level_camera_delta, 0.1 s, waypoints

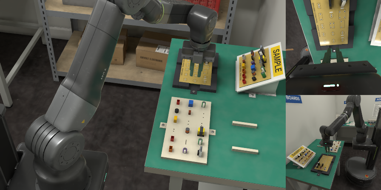R 199 900 1055, 0 100 0, 98 0 -17, 16. Base. Camera 960, 1 69 72, 100 -1 0

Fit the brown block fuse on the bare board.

R481500402500500499500 B500500500
